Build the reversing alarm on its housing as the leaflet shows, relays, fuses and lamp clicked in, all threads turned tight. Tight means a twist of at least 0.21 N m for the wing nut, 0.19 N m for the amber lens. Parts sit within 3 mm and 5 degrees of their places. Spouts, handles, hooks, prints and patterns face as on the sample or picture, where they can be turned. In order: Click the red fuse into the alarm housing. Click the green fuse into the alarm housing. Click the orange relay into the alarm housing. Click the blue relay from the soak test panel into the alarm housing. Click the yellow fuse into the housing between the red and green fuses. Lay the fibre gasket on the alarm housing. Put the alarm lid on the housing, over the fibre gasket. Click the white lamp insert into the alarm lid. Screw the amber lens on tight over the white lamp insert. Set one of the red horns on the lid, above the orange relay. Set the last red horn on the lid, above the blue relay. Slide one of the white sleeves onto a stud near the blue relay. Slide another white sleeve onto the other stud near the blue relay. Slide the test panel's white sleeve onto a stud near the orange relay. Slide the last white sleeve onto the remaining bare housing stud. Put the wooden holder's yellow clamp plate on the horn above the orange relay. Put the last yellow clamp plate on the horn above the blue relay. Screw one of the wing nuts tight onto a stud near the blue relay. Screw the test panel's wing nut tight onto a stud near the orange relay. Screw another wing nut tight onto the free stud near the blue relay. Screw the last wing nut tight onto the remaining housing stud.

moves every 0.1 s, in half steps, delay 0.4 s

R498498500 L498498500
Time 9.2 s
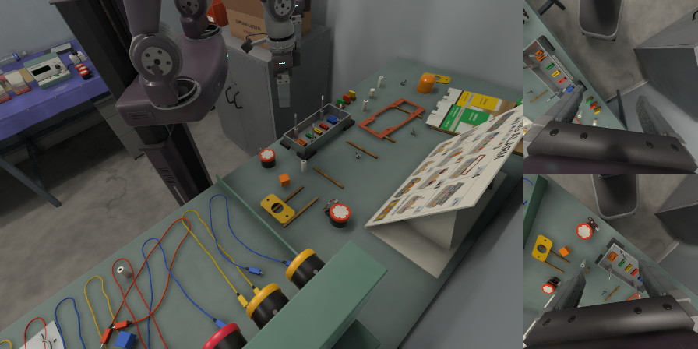C550 R502607412499600500503500600094e469489403 L518597479500600500504500600094e471488484

hold
Re492504498 Le492506500
R498496500e482510495 L496496500e486512501
Re476514493 L496496500e480516503
Re474516493 Le480520503
Re474520493 Le478524503
Re472522493 Le478526503
R498500498e474524493 Le480526503
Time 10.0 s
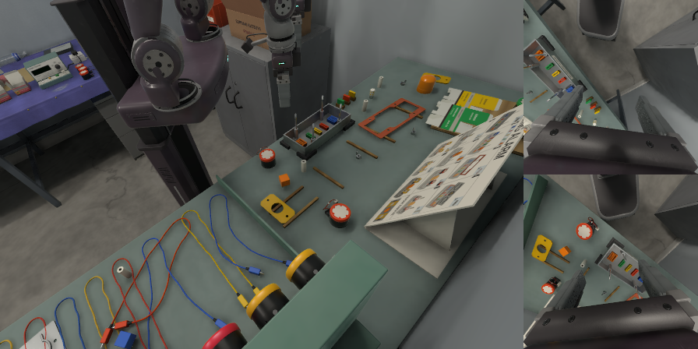C550 R503606412499600500503500600094e466491402 L517597479500600500504500600094e468491485

Re478522495 L500500498e484524501
Re482516497 Le488518501
R498500500e490512498 L498500500e492512500
Re496506500
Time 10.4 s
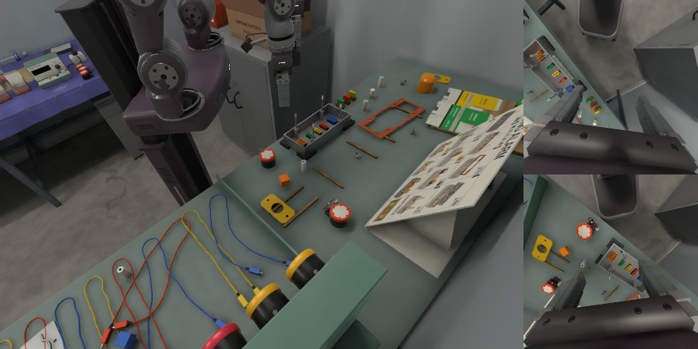C550 R503606412499600500503500600094e460496400 L517597479500600500504500600094e464496485

hold
hold
R497508484500514500495 L508510496500506500496
R496520466500530500485 L524524491500514500485
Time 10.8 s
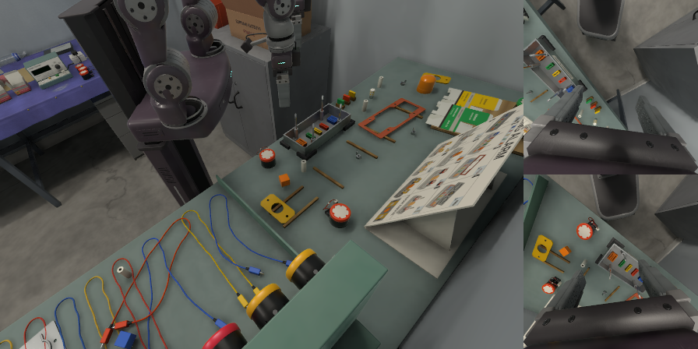C550 R502607412499600500503500600094e457498400 L518597479501600500504500600094e462499485

R499534444500550500500 L541542486500522500500
R500546422500568500488 L557556481500530500488
R500554408500580498500 L569566477500536498500
R497558402498586498487 L575572474500540498487
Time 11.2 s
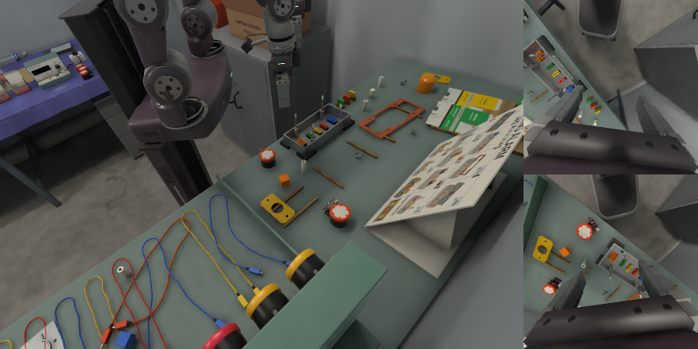C550 R502608410499600500511500599079e458499399 L519599479500600500507500600081e465500485

R495558400498590500500 L575574474500542498500
R495556400498590500490 L577574474498542498487
R496552406496582500500 L577574474498542498500
R496548418496572500496 L577574474500540496491
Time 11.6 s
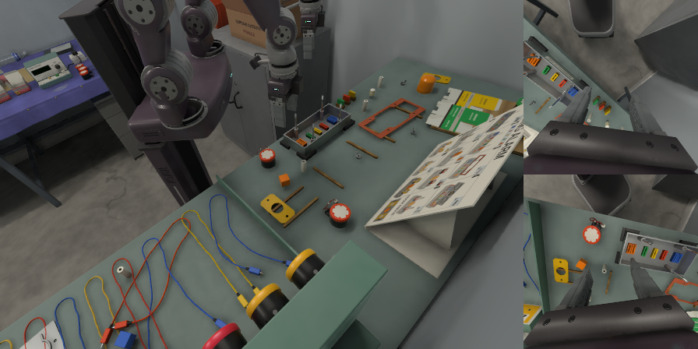C550 R503619392499600501560500580055e467503391 L533612475500600500531500595055e483511481

R497534440498554500500 L569566477500536496500
R496520462498534500500 L559556481500532496496
R497508482498516498500 L543540488498524496500
R498502496 L526526493498516498500
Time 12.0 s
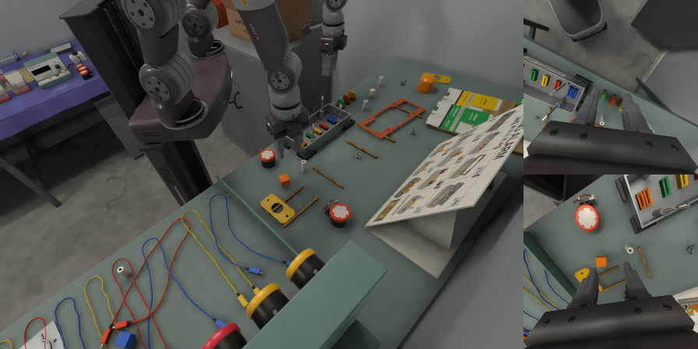C550 R502631372499600501596501528040e476511379 L550629469499600500559501581032e500528477

R498498502498500500500 L512510497
R498498502 L504502500500502498500
hold
hold
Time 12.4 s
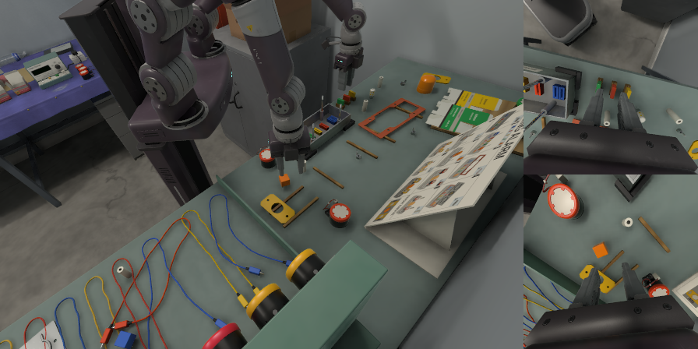C550 R503635364499600501600501506040e478513375 L561640465499600500575500566028e508541475

hold
hold
L496496502
R496496502
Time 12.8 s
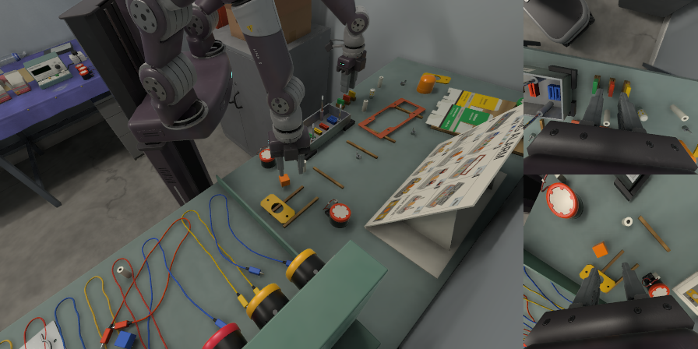C550 R503635364499600500600501506040e478513375 L563641465500600500576500565028e508542475

hold
hold
L498498502
hold
L498506502500500500494
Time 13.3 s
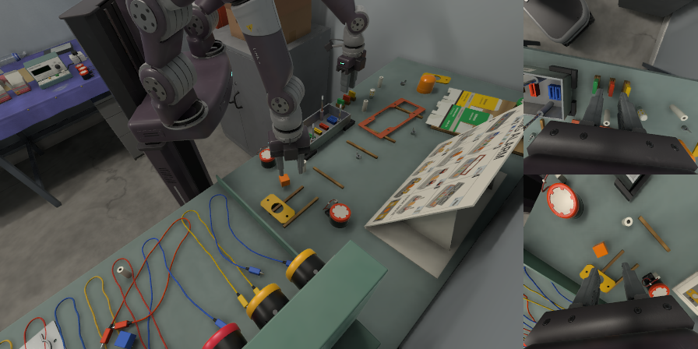C550 R502635365499600500600501506040e477513375 L562641465500600500576500565028e508541475

L498520502
L500530502
L500534500
L498534500
L498530500500500498500
L500518502500500498497
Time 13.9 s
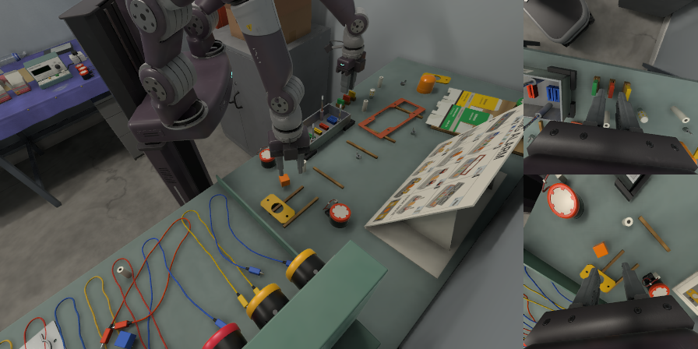C550 R502635365499600500600501506040e477513375 L562644465500600500576500565022e509544475

L498508502
hold
hold
L498496500500500500481
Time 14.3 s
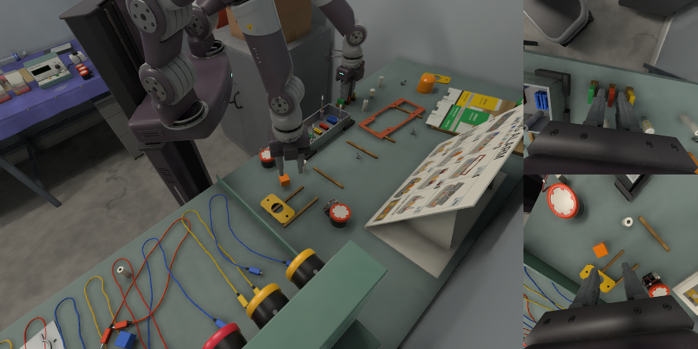C550 R502635365499600500600501506040e477513375 L563651465500600500576500565022e511549475

hold
hold
hold
hold
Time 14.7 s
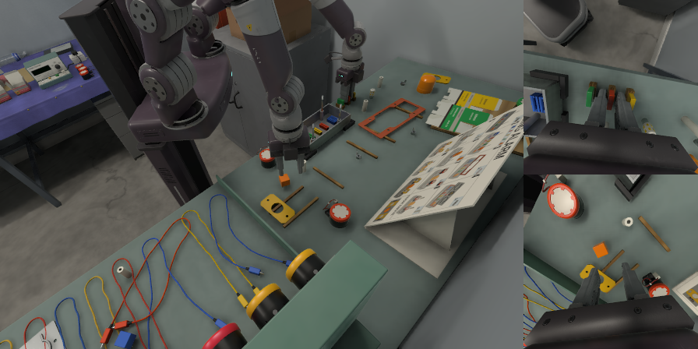C550 R502635365499600500600501506040e477513375 L563652465500600500576500565008e511549475

hold
L498482502
L496464500
L485446487
L473434469
L460432450
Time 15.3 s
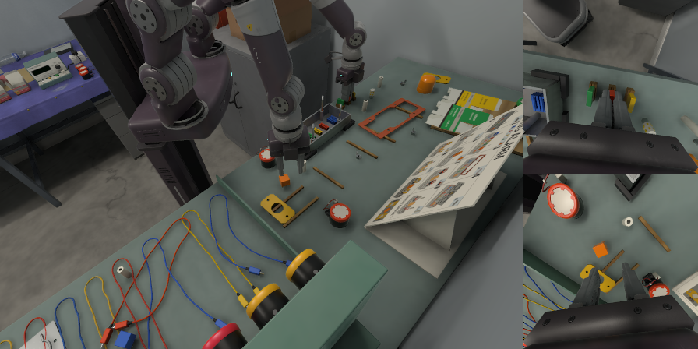C550 R502635365499600500600501506040e477513375 L563651465500600500576500565007e510548475

L447436434
L443440429
L443442427
L441456427
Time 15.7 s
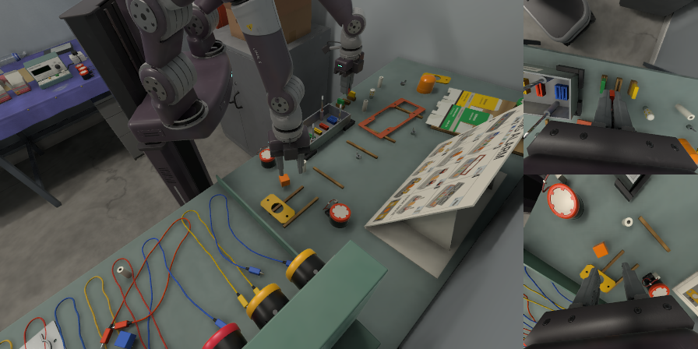C550 R502635365499600500600501506040e477513375 L558637459501600500576499565007e504536472

L443478431
L453526444
L466572458
L474582467
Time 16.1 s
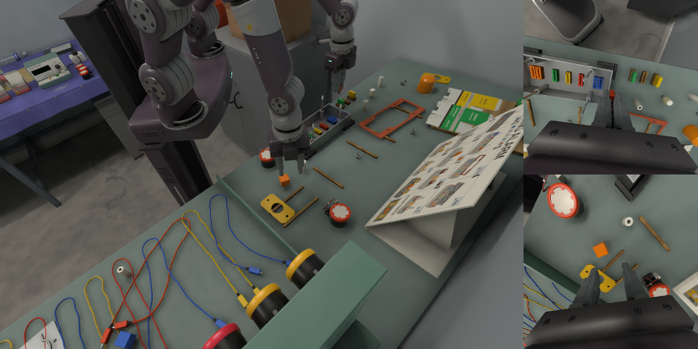C550 R502635365499600500600501506040e478513375 L545626442501600500576499565007e494526464

L481570477
L485552489
L492536496
L496518500
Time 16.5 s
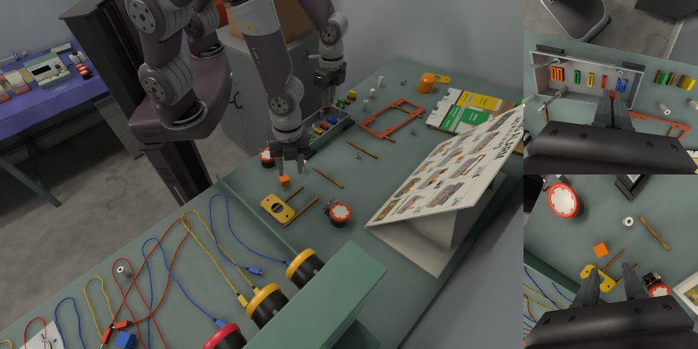C550 R502635365499600500600501506040e478513375 L538637432500600500576500565007e494531456

hold
hold
hold
L498506502
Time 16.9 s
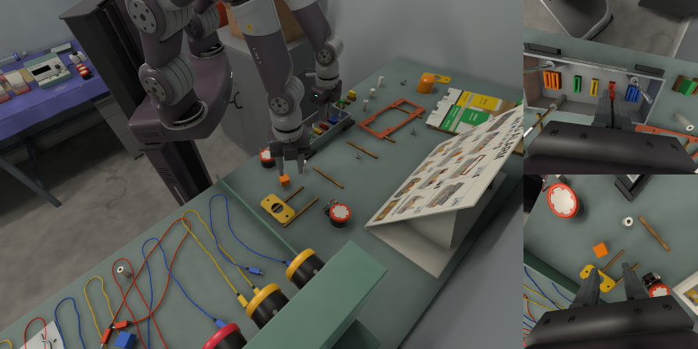C550 R502635365499600500600501506040e478513375 L536646430500600500576500565007e496537454

L500512502
L500512502
L498508502
L498506502
L498506502
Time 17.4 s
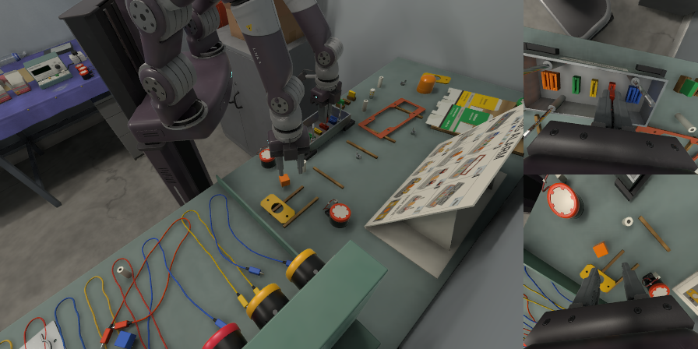C550 R502635365499600500600501506040e478513375 L536648430500600500576500565007e497538453

hold
hold
L498508502
L498514502
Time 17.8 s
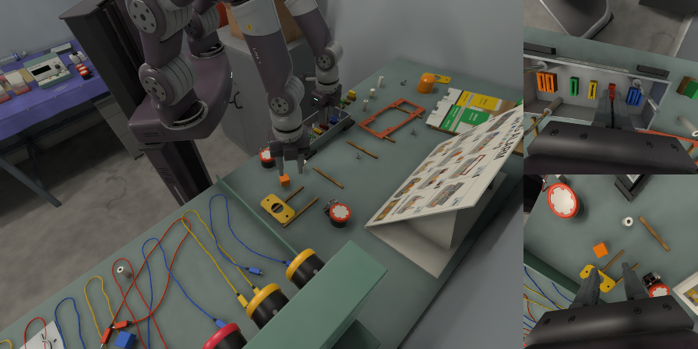C550 R502635365499600500600501506040e478513375 L536649430500600500576500565007e497539453

L498518502
L498520502
L498524502
L498522502
L498522502
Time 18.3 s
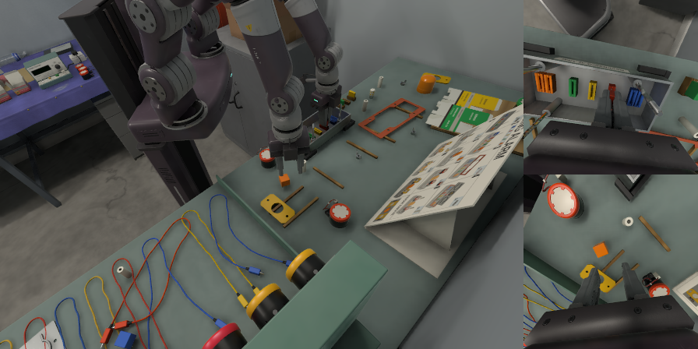C550 R502635365499600500600501506040e478513375 L536650430500600500576500565007e497540453

hold
hold
L498516502
L498510502
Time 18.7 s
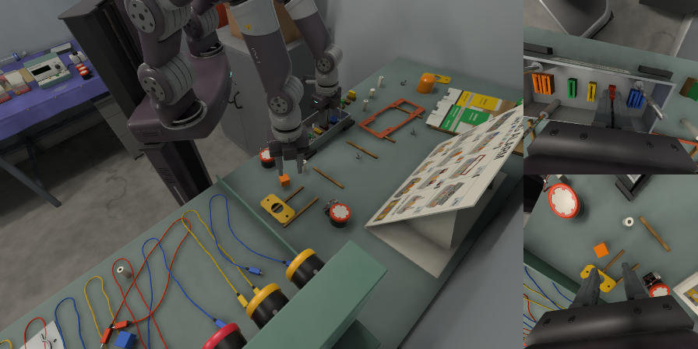C550 R502635365499600500600501506040e478513375 L536651430501600500576499565007e498541453

L498504502
L498500502500500500510
L498500502500500500509
hold
L496496502
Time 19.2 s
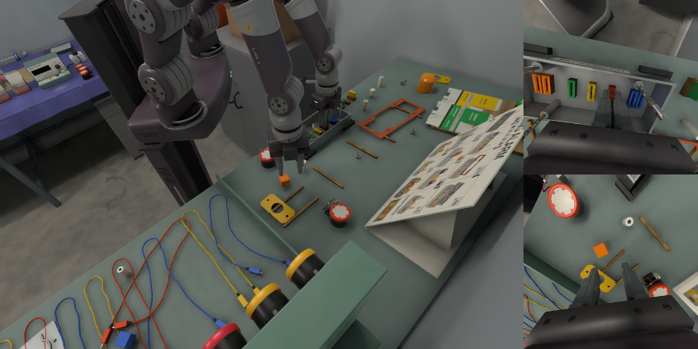C550 R502635365499600500600501506040e478513375 L536651430501600500576500565007e498541453

hold
hold
hold
L500484502
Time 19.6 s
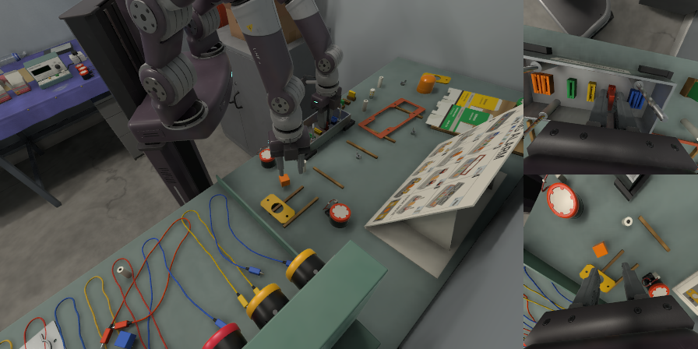C550 R502635365499600500600501506040e477513375 L536651430500600500576500565016e498540453

L500466502
L500448506
L503436512500500500503
L513426525
L524424541
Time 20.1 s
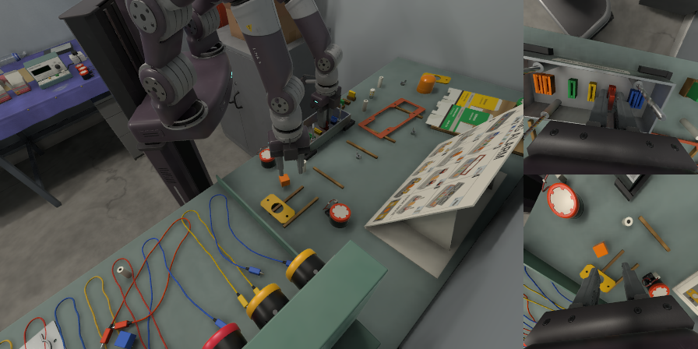C550 R502635365499600500600501506040e478513375 L537649430501600500576500565016e497538453

L537440558500502500500
L545466570500502500506
L548510576
L548546574502502500500
